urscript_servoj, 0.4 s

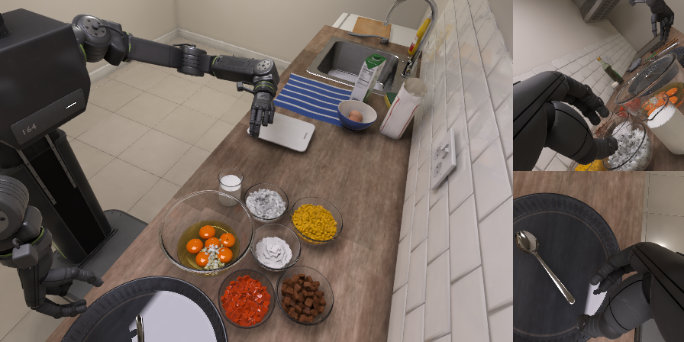R joints 118 65 -117 119 -100 77 -3, 510 -278 145, 58 41 -71, -23 -75 -62, 35, tips 13 15 104, 19 63 106, 5 64 105, -9 34 56, -18 33 50. L joints 49 53 -35 78 129 -66 -68, 576 244 157, 22 -57 -79, -26 74 -61, 23, tips 13 -22 104, 20 -57 105, 5 -57 105, -8 -34 55, -18 -33 50. Torso joints 744. Camera 798 -341 664, -22 65 -73, 90 42 10
servoj([2.0619, 1.1297, -2.0412, 2.0704, -1.7431, 1.3496, -0.0583]) # right
rq_move(143) # right
set_thumb([0.013, 0.015, 0.104]) # right
set_index([0.019, 0.063, 0.106]) # right
set_middle([0.005, 0.064, 0.105]) # right
set_ring([-0.009, 0.034, 0.056]) # right
set_little([-0.018, 0.033, 0.050]) # right
servoj([0.8622, 0.9272, -0.6121, 1.3607, 2.2463, -1.1476, -1.1833]) # left
rq_move(183) # left
set_thumb([0.013, -0.022, 0.104]) # left
set_index([0.020, -0.057, 0.105]) # left
set_middle([0.005, -0.057, 0.105]) # left
set_ring([-0.008, -0.034, 0.055]) # left
set_little([-0.018, -0.033, 0.050]) # left
set_torso([0.744])

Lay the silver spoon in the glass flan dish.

servoj([2.0734, 1.1466, -2.0321, 2.0804, -1.7283, 1.3560, -0.0840]) # right
set_thumb([0.013, 0.015, 0.105]) # right
set_middle([0.005, 0.064, 0.106]) # right
set_ring([-0.009, 0.034, 0.055]) # right
set_little([-0.018, 0.033, 0.049]) # right
rq_move(184) # left
set_index([0.019, -0.057, 0.105]) # left
set_little([-0.017, -0.033, 0.050]) # left
